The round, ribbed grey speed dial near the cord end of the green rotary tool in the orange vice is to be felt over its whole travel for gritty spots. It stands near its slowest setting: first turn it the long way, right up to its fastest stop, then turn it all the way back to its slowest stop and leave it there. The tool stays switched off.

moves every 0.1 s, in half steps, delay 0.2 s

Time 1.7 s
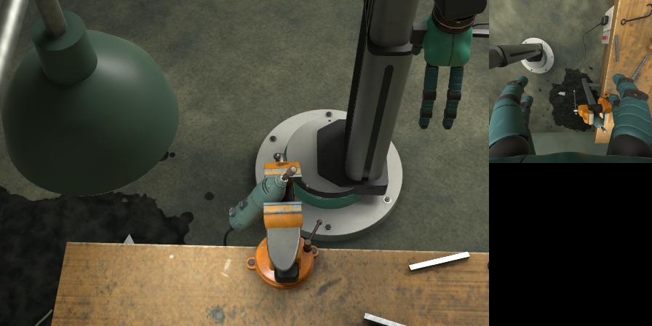C559 R571731425500600500496500400126t518426647i518574647m482574647r482426647e555626485

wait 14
R484500503497498497500t500507500i500493500m500493500r500507500
R466502506496496493500t500512500i500488500m500488500r500512500
R441504508494494490500t500511500i500489500m500489500r500511500
R427506510493494485500t500509499i500490499m500490499r500510499
R416508509491492484500t500506500i500489500m500489500r500511500
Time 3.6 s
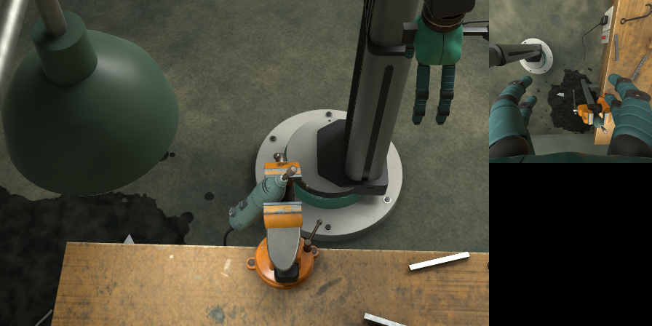C559 R565731426504600498498498400110t518437647i518563647m482563647r482437647e551624487

R408510510490492482500t500505500i500489500m500489500r500511500
R407514509489490481500t500505500i500488500m500488500r500512500
R406516507489490481500t500507500i500489497m500489497r500511497
R406520504489490481500t500508500i500489493m500489493r500511493
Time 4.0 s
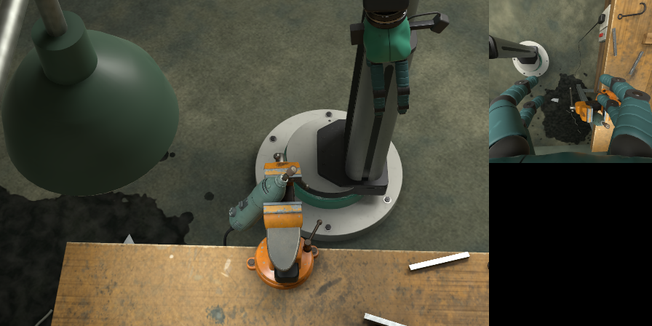C559 R549733427517598492503491400089t518445647i518550647m482550647r482450647e539621489

R406524502489490481500t500509500i500487486m500487486r500513486
R406528499489490481500t500509497i500488487m500488487r500512487
R410530496489488481500t500509493i500489491m500489491r500511491
R413532493487488479500t500509490i500490496m500490496r500510496
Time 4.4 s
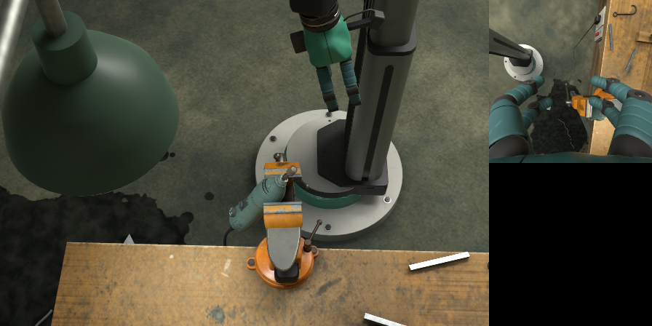C559 R531737428530594486507483402061t518455646i518533634m482533634r482467634e525624488

R413536491487490479500t500512487i500491499m500491499r500509499
R413540488487490479500t500511491i500495500m500495500r500505500
R416546485487490479500t500508495i500495500m500495500r500505500
R422550480487490479500t500506498i500497500m500497500r500503500
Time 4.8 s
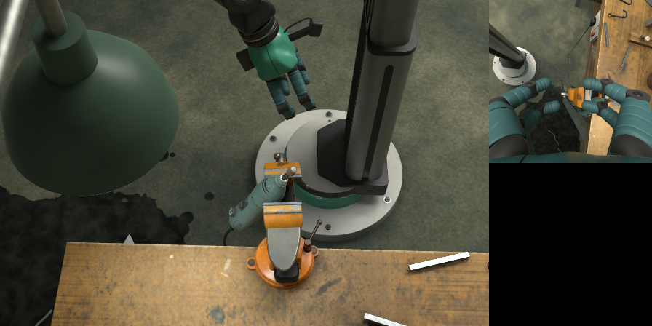C559 R516743426543589482511475404039t518468634i518523631m482523631r482477631e513630484

R424554476487490479500t500505499
R427556473489490481500t500507500
R430560471489490481500t500505499i500497498m500497498r500503498
R436562468489492481500t500503500i500500499m500500499r500500499
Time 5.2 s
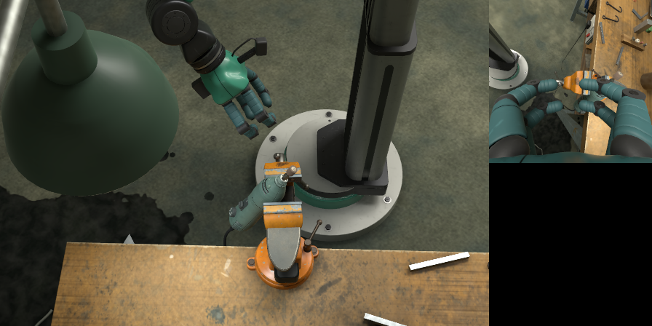C559 R499754421558579478513464408027t518477631i518520631m482520631r482480631e493649477

R440566464487492479500i500501500m500501500r500499500
R445568460489492481500
R451570458489492481500i500501501m500501501r500499501
R460566460490494482500
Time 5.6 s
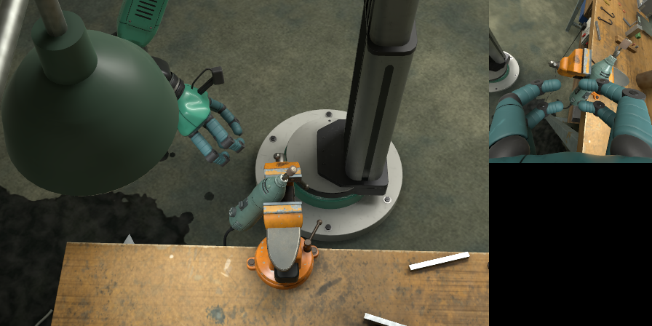C559 R488766414569568476513456411024t518480631i518520630m482520630r482480630e480673473

R467562462490496485500
R474552464492496488500
R481542472492498491500
R488532476493498492500
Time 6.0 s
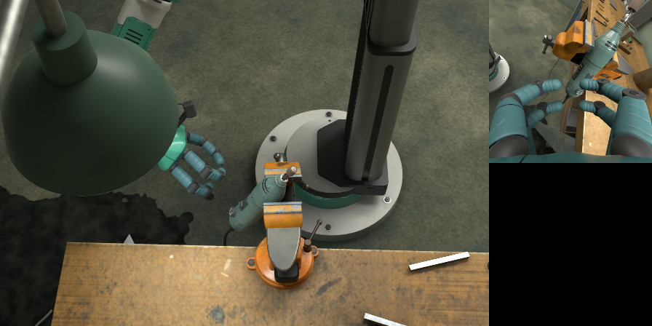C559 R481778407577559476512449415024t518480631i518520631m482520631r482480631e475702471

R491520484
R496514493497500497500
hold
hold
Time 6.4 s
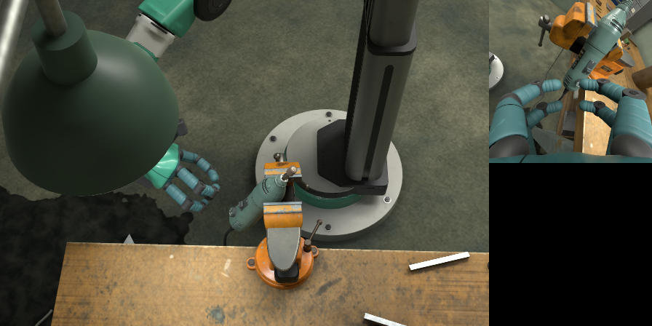C559 R480782404580555476511447416024t518480631i518520631m482520631r482480631e476720473

R499498498
hold
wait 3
Re497488497
R500498500
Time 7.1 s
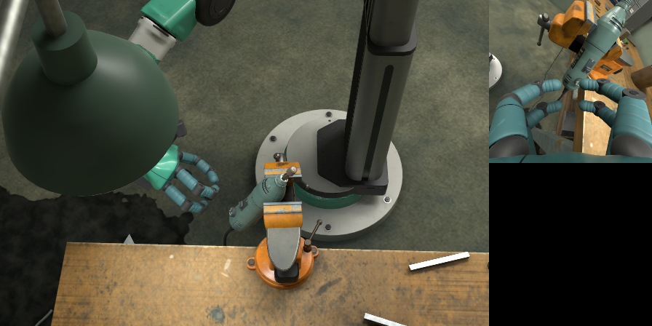C559 R479783404580555475511446416024t518480631i518520631m482520631r482480631e477724473

Re495480494
Re495482494
Re495482494
Re496484495
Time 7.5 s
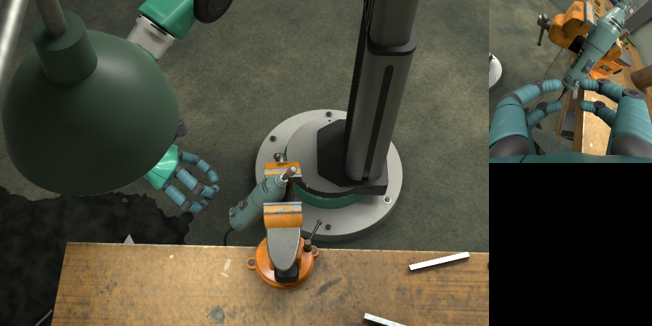C559 R479783404580555475510446416024t518480631i518520631m482520631r482480631e476721473

Re496488495
Re497490497
Re497492497
Re500492497
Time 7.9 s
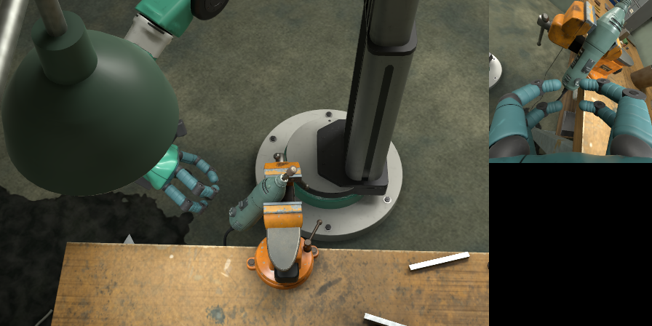C559 R479783404580555475510446416024t518480631i518520631m482520631r482480631e475718472

Re500496497
Re500500500
R500498500e500504500
Re501506502
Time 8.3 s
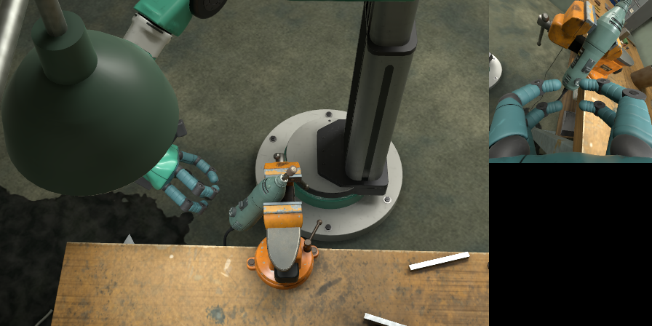C559 R479783404580555475510446416024t518480631i518520631m482520631r482480631e475717471

Re501506502
Re503508503
Re503510503
Re503512503
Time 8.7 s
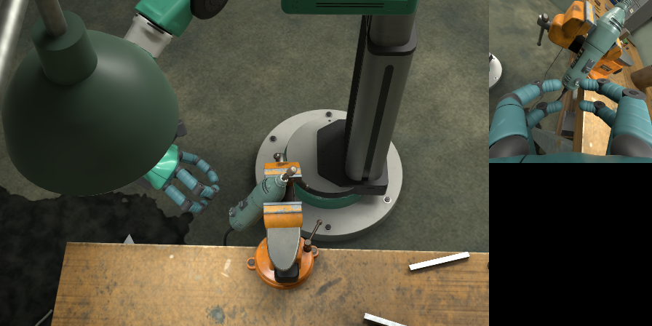C559 R479782404580555475510446416024t518480631i518520631m482520631r482480631e475718472

Re503514503
Re503514503
Re504516505
Re504518505
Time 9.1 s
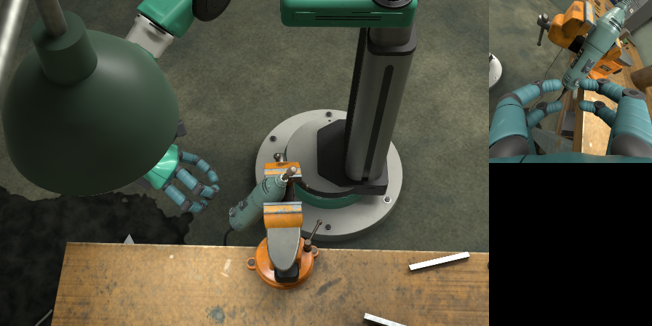C559 R479782404580555475511446416024t518480631i518520631m482520631r482480631e476721473

Re504520505
Re504522505
R500500500e504522505
Re504524505
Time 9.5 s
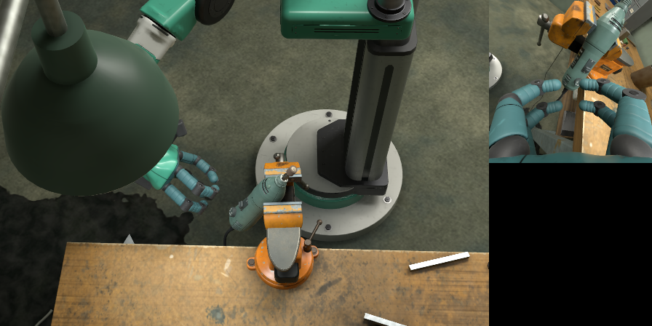C559 R479782404580555475511446416024t518480631i518520631m482520631r482480631e477724474

Re504524505
Re504526505
Re504524505
Re503522503
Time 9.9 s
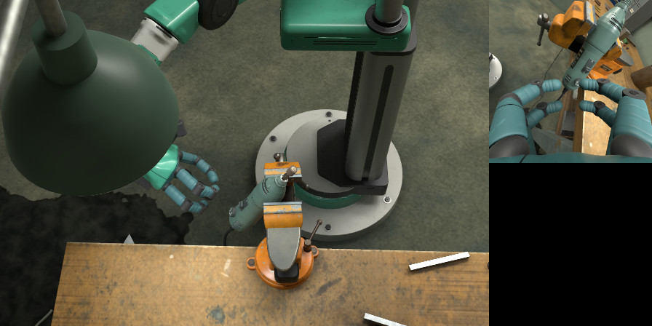C559 R479782404580555475511446416024t518480631i518520631m482520631r482480631e478729474

Re503518503
R500502500e501516502
Re501516502
Re501514502
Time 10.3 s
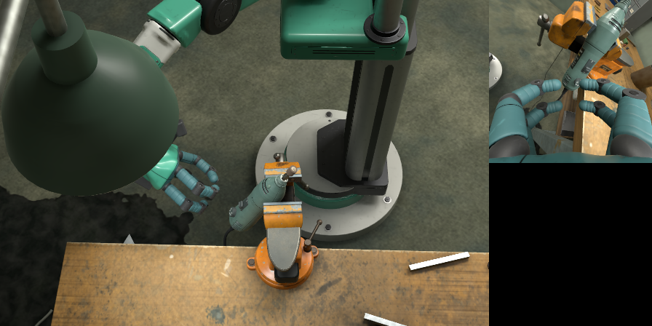C559 R479782404580555475511446416024t518480631i518520631m482520631r482480631e478732475

hold
Re501510502
R500502500
hold
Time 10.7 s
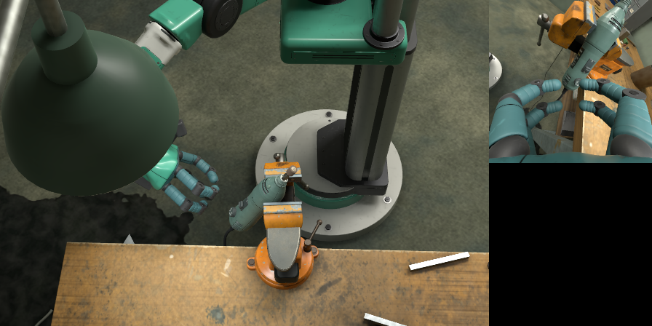C559 R479782404580555475511446416024t518480631i518520631m482520631r482480631e478734475

hold
hold
hold
R503506495507502505500
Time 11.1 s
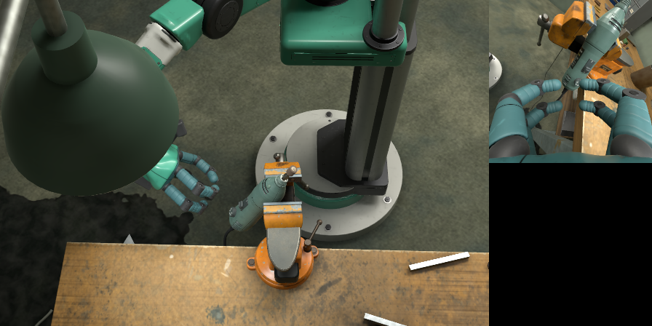C559 R479783404580555475511446416024t518480631i518520631m482520631r482480631e478735475

R505510488513506510500
R508514482520510514500
R510516481524514516500
R511516480526514518500
R511516480526514518500
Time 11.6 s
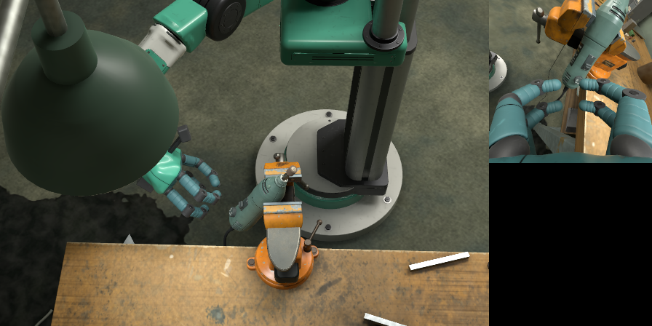C559 R480785401575562477510455411024t518480631i518520631m482520631r482480631e481734473

R511516480526514518500
R511514482524512516500
R511512485522510513500
R509512489518510511500
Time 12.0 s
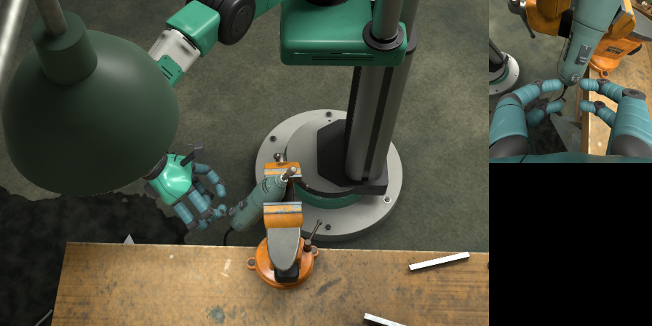C559 R482788398565574482505473404024t518480631i518520631m482520631r482480631e486735469

R509508495513508510500t500503499i500495498m500495498r500505498
R509504498511506506500t500502500i500497500m500497500r500503500
R507502499507504505500t500504498i500493497m500493497r500507497
R504504499505502503500t500503501i500497501m500497501r500503501
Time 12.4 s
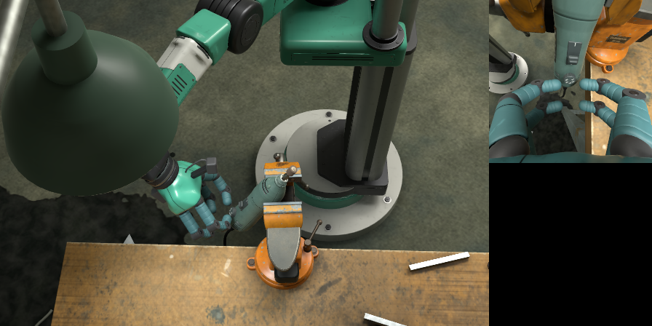C559 R484790396559580488501484401020t518482630i518518630m482518630r482482630e489736467

Rt500503501i500496501m500496501r500504501
Rt500498501i500497502m500497502r500503502
Ri500496500m500496500r500504500
Ri500501500m500495500r500505500
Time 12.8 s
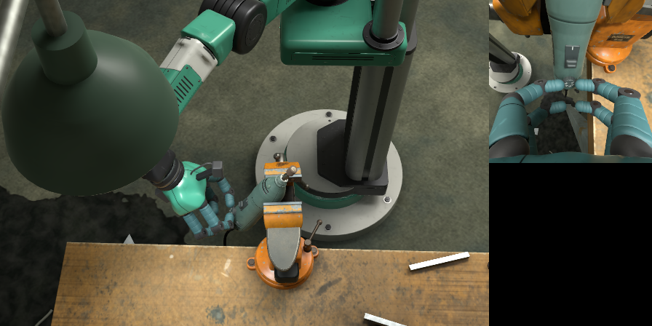C559 R485790396557582489500487401014t518485630i518514630m482514630r482486630e490736467

R501502502i500501500m500495500r500505500
Rm500495500r500505500
Rm500495500r500505500
Rt500506498i500494497m500496497r500504497
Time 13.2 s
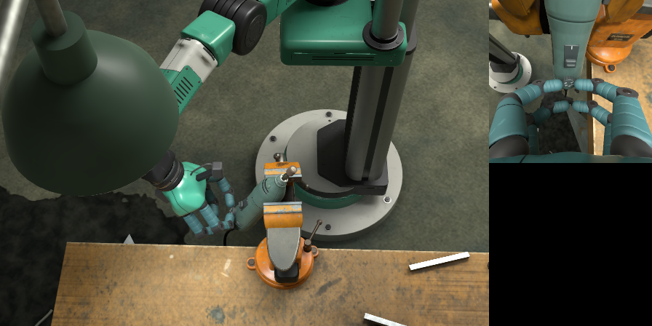C559 R485791396557581489500487401016t518482631i518514631m482508631r482492631e490736467

hold
Rt500506499i500493498m500496497r500504497
Rt500504499i500493498m500496498r500504498
hold
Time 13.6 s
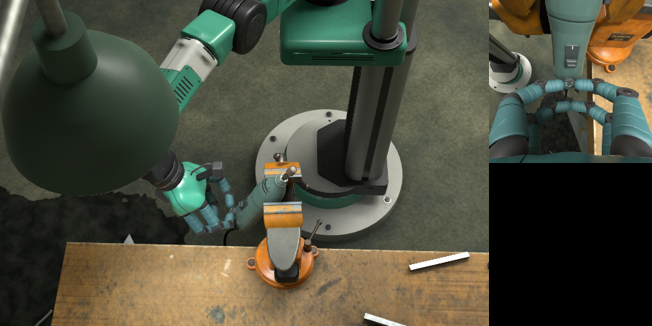C559 R485791396557581489500487401012t518485630i518513631m482506630r482494630e490736467

Ri500493497
R502500499498498501500
R502500499490496501500
R502500496479490500500
R502500496467484499500
R503500495459478498500
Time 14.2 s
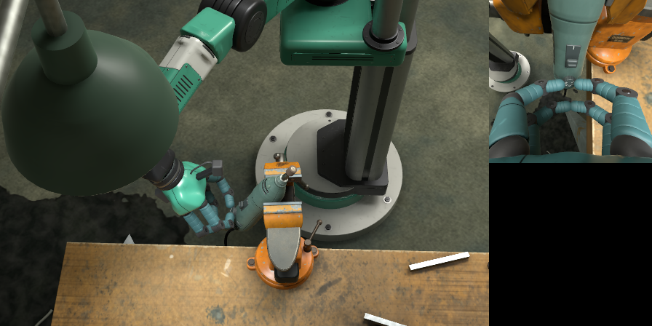C559 R485790396557581486503481402012t518485631i518513631m482506630r482494630e490733468

R502500493453476498500t500505497i500492496m500494497r500506497
R502500493449474499500
R502500493446472499500t500506497i500490495m500493496r500507496
R502498493445472500500
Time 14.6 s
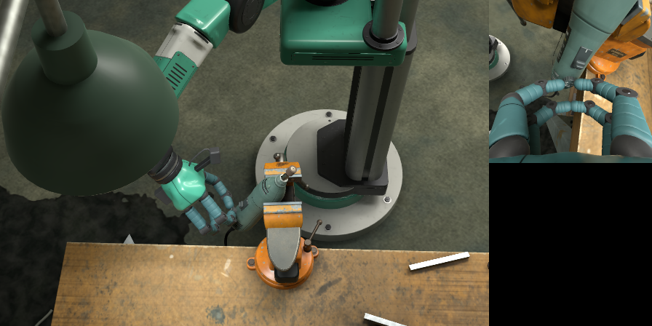C559 R485790395562573472517453413012t518485630i518513631m482506630r482494630e488726472

R505498493446472499500t500507497i500488494m500492495r500508495
R505496493446472499500i500488493m500491495r500509495
R505496493446472499500t500508496i500487492m500490494r500510494
R505498493446472499500
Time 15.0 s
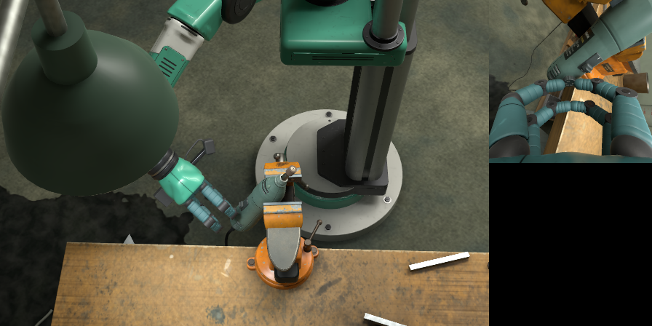C559 R486789393569560460530425441012t519485630i518513631m482506630r482494630e486725475

R506496495446472499500t500509496i500485491m500489493r500511493
R506496495446472499500i500484490m500488492r500512492
R506496495443472499500t500510496m500487492r500513492
R505496496445472497500t500511495i500483489m500486491r500514491
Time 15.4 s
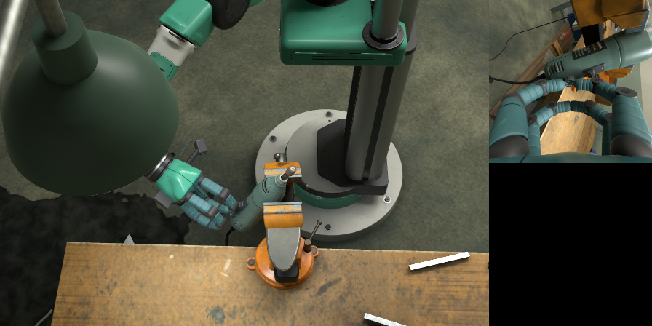C559 R486788393576546455537411472012t519485630i518513631m482506630r482494630e483729475

R506494498445472497500
R506494498446472499500t500511494i500481487m500485490r500515490
R506494498450474501500
R506496498456476498500t500512494i500479486m500484489r500516489
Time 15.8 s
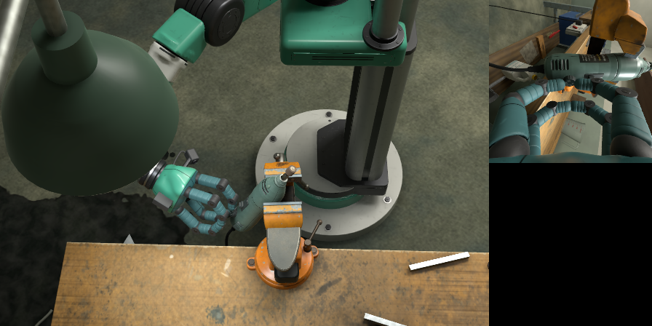C559 R487786393586527457537409517011t519486630i518513632m482506630r482494630e478741473

R506496498463480497500t499513493i500479485m500483488r500517488
R506496498470484499500i500478484
R506496498476488500500i500477483m500482487r500518487
R506498498482492500500t500508496i500485491m500488493r500512493
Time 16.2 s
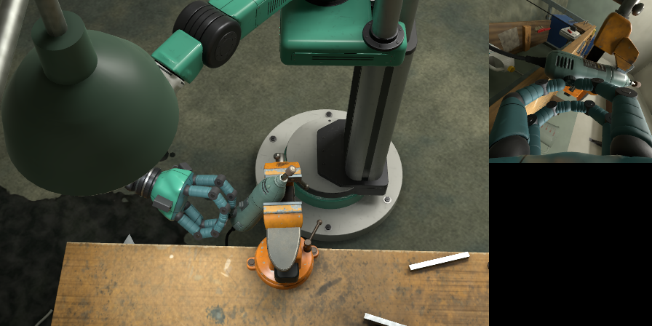C559 R488785393592516464532416544011t518486630i518513632m482506629r482494630e477753471

R506498498487494498500t501502499i500497499m500498499r500502499
R506498498492496499500t501498500i500502500m500502500r500498500
Rt500496500i500504500m500504500r500496500
Rt500492500i500508500m500511500r500489500
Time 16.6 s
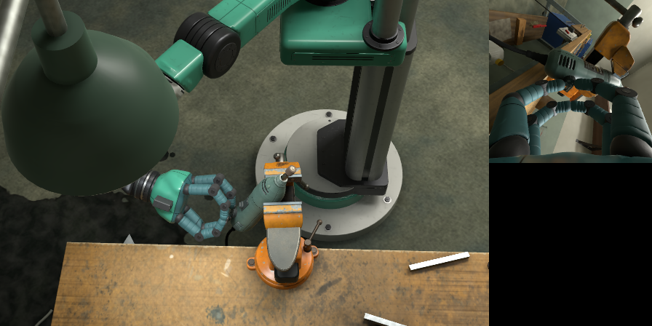C559 R488784393593512466530421554012t519486630i518514631m482507630r482493630e477759470

R500500500500498500500t500491501i500508500m500512501r500488501
Rt500498500i500504499
Ri500500499
Rt500503500
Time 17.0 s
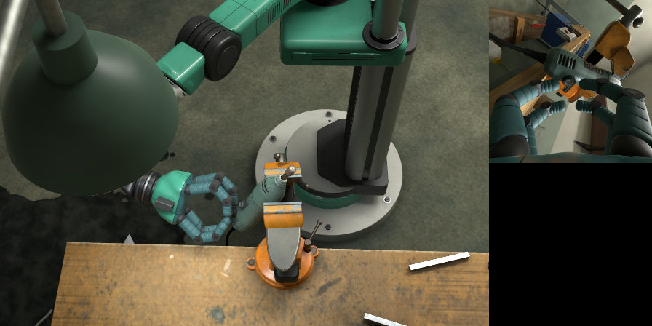C559 R488784393594512467529422555028t519477631i518521631m482518631r482482631e477760470

hold
R497498500
R494498500510508499500
R493500498524518498500
R493502498541530499500
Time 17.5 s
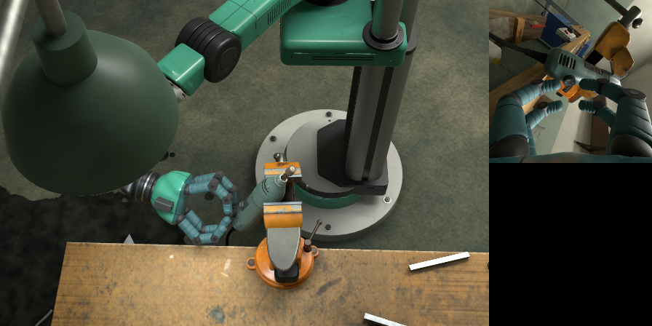C559 R488784393594512467529422555024t519480631i518520631m482519631r482480631e477760470

R494506500554538498500
R496508501564544498500
R497510503573550495500
R498510504572550498500
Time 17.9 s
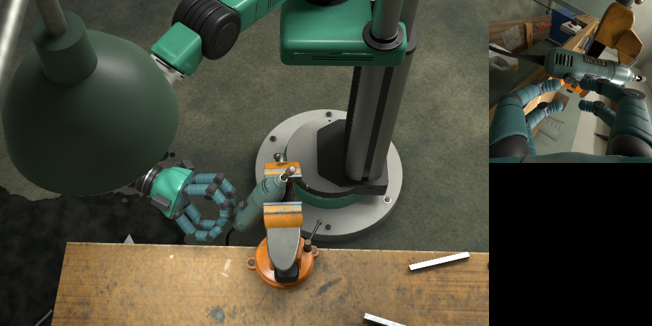C559 R486785392585522453536409522024t519480631i518520631m482520631r482480631e478737474

R498508504565546502500
R498506504554536504500
R500504503541526504500t500501500i500499500m500499500r500501500
R501504502527516503500t500502499i500497499m500497499r500503499
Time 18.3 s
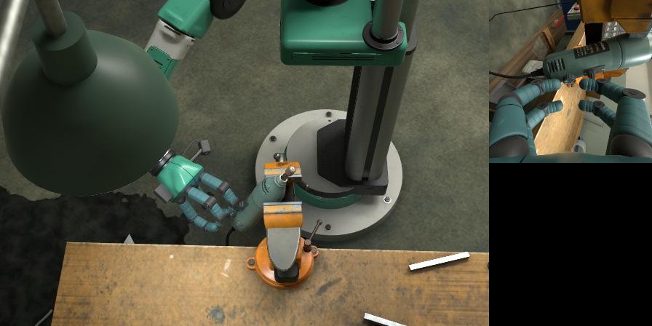C559 R486787392570543443534410474024t519480631i518520631m482520631r482480631e483723478

R503504500515510503500t500506497i500492496m500491496r500509496
R504504499t500505500i500495500m500495500r500505500
R503500500503502500500i500496501m500496501r500504501
R503500500t500497502i500502502m500497502r500503502
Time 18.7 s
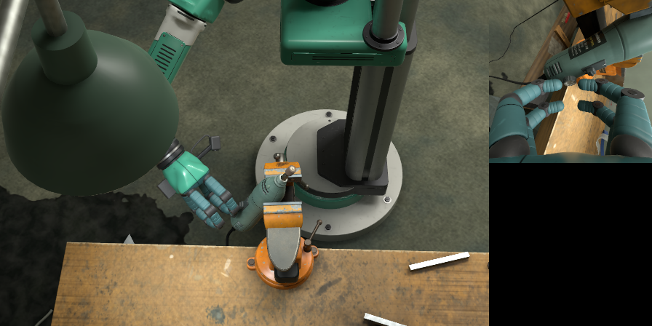C559 R485789393562556445531418451018t519482630i518517629m482516630r482484630e488716479

Rm500496501r500504501
Rm500495500r500505500
Rm500495500r500505500
Rm500495500r500505500
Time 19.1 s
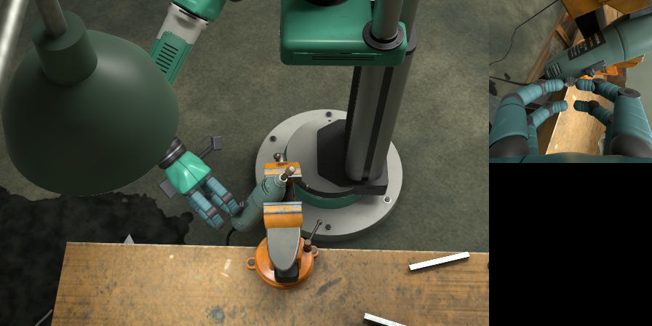C559 R486789393561557445530419450017t519483630i518516630m482511631r482489631e488716479

Rt500506498i500494497m500494496r500506496
Rt500514493i500481490m500484488r500516488
Rt500521487i500473481m500475478r500525478
Rt500519488m500476480r500524480
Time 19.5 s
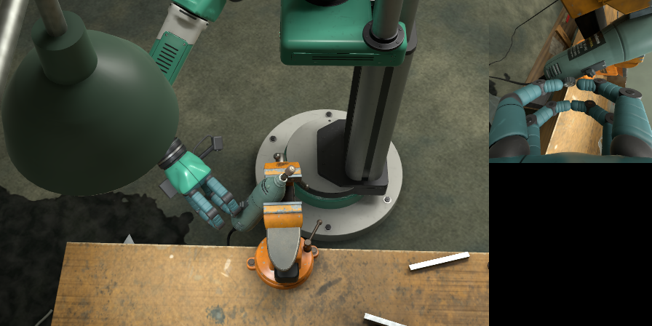C559 R486789393561557445530419450013t519485630i518514629m482506630r482494630e488716479

hold
Rt500520486i500472479m500475479r500525479
Rt499520485i500472478
hold
